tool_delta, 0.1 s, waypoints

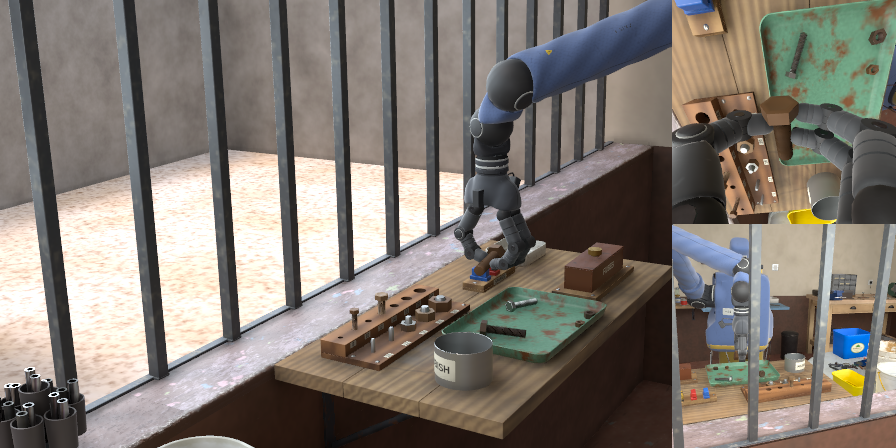R 269 579 1753, 1 100 -1, 70 -1 -71, 18, tips 0 -22 158, 15 20 159, -15 18 159. Base. Camera 684, -1 27 96, 100 4 0

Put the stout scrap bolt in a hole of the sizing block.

R474462494506510434486t500507497i500494497m500495498 B500500500
